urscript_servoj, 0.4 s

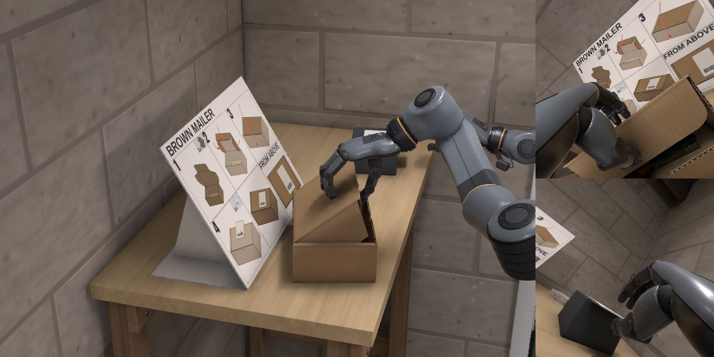R joints -51 56 8 110 -99 -42 161, 409 -488 87, 83 -27 -49, 44 -20 87, 25, tips 17 26 124, 25 67 125, 6 67 125, -14 68 121. L joints 60 20 -66 98 12 -91 83, 598 -86 140, 25 1 -97, -97 -6 -25, 48, tips 16 -14 124, 26 -79 125, 6 -79 125, -15 -76 121. Torso joints 667. Base. Camera 598 1235 773, 10 -90 -42, -99 -10 -2
servoj([-0.8966, 0.9824, 0.1433, 1.9212, -1.7223, -0.7388, 2.8065]) # right
rq_move(189) # right
set_thumb([0.017, 0.026, 0.124]) # right
set_index([0.025, 0.067, 0.125]) # right
set_middle([0.006, 0.067, 0.125]) # right
set_ring([-0.014, 0.068, 0.121]) # right
servoj([1.0549, 0.3525, -1.1563, 1.7181, 0.2073, -1.5965, 1.4527]) # left
rq_move(127) # left
set_thumb([0.016, -0.014, 0.124]) # left
set_index([0.026, -0.079, 0.125]) # left
set_middle([0.006, -0.079, 0.125]) # left
set_ring([-0.015, -0.076, 0.121]) # left
set_torso([0.667])
set_base([0.000, 0.000, 0.0000])

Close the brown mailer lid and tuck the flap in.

servoj([-0.8440, 0.9890, 0.1177, 1.8591, -1.7434, -0.7496, 2.8228]) # right
set_middle([0.006, 0.067, 0.124]) # right
set_ring([-0.015, 0.067, 0.121]) # right
servoj([1.0551, 0.3513, -1.1570, 1.7118, 0.2094, -1.5943, 1.4522]) # left
rq_move(130) # left
set_thumb([0.016, -0.015, 0.124]) # left
set_index([0.027, -0.079, 0.125]) # left
set_middle([0.006, -0.079, 0.124]) # left
set_ring([-0.015, -0.075, 0.121]) # left
set_base([0.000, 0.000, 0.0003])
